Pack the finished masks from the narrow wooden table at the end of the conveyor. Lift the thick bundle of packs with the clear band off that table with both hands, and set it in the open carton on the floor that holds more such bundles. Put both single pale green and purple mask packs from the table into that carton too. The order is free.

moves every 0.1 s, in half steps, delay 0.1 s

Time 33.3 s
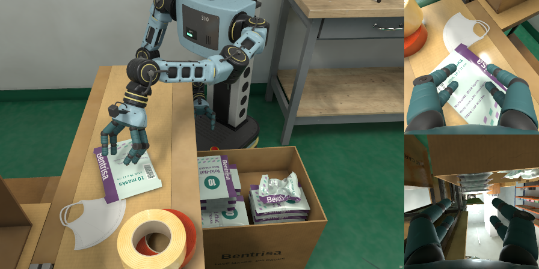C542 R501723509510527404599493509070t519457631i519543631m481543631r481457631e434690603 L447647392472578444411500545051t519533631i519466631m481466631r481534631e521624467

L501498502
hold
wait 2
L501522504t500495500i500505500m500505500r500495500e508508497
L499544506e511518495
L499552506t500495500i500505500m500505500
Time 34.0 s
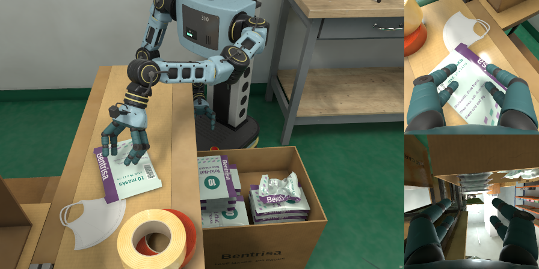C542 R501723509510527404599493509070t519457631i519543631m481543631r481457631e434690603 L447649392472578444411500545047t519531631i519468631m481468632r481532631e522624467

L500542503t500494500i500506500m500506500r500495500
L500524503t500494500i500506500m500506500r500495500
L501512502t500494499i500506499m500506499r500495500
Lt500494500i500506500m500506500r500495500
Lt500495500i500506500m500506500r500495500
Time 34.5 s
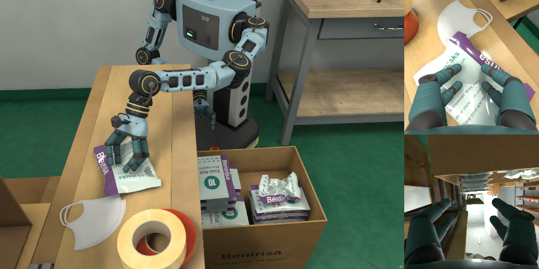C542 R501723509510527404599493509070t519457631i519543631m481543631r481457631e434690603 L447655392472578444411500545031t519523631i519476631m481475631r481527631e524627466

Lt500495500i500505500r500495500
Lt500495500i500505500m500506500r500495500
Lt500495500i500506500m500507499r500495500
Lt500495500m500507499r500494500
Lt500495500i500505500m500508499
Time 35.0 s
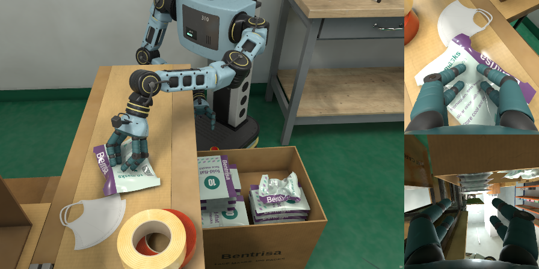C542 R501723509510527404599493509070t519457631i519543631m481543631r481457631e434690603 L447655392472578444411500545016t519515631i519483631m481479632r481525632e524628466

Lt500495500i500505500r500493499
Lt500495500i500505500m500502499
Lt500495500i500505500r500497499
Lt500494500i500505500r500498499
Lt500494500i500505500
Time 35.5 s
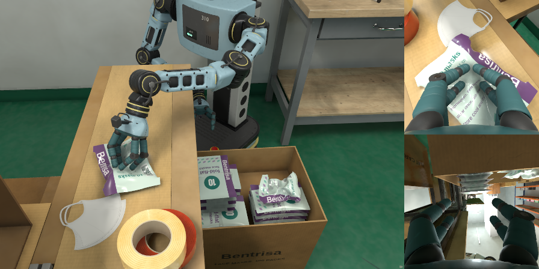C542 R501723509510526404599493509070t519457631i519543631m481543631r481457631e434690603 L447655392472578444411500545000t519507631i519491631m481479632r481523632e524628466

Lt500494500i500505500
Lt500494500i500506500m500501500r500499500
Lt500495499i500507499
Lt500496498i500505498m500502499
Lt500490495i500515493m500513496r500487497
Lt500484491i500524487m500522492r500478492
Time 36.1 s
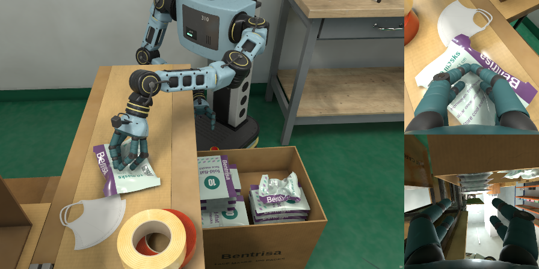C542 R501723509510526404599493509070t519457631i519543631m481543631r481457631e434690603 L447655392472578444411500545000t519504632i519492633m481480631r481524631e524628466

Lt500480488i500529482m500527488r500471488
Lr500477490
Lt500480489i500529482m500516492r500484493
Lr500488495
hold
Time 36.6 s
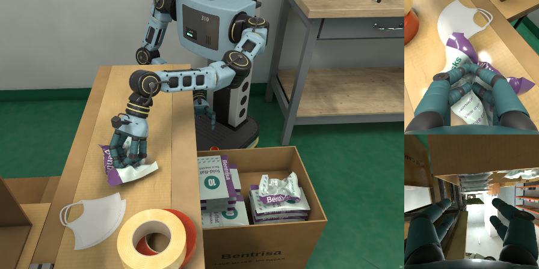C542 R501723509510527404599493509070t519457631i519543631m481543631r481457631e434690603 L447656392472578444411500545000t519503632i519493632m481494627r481507627e524628466

hold
Lr500488494
L501500502i500530482
L501498502
L501494502
L498486501
L498474501
L500452503
L501436504
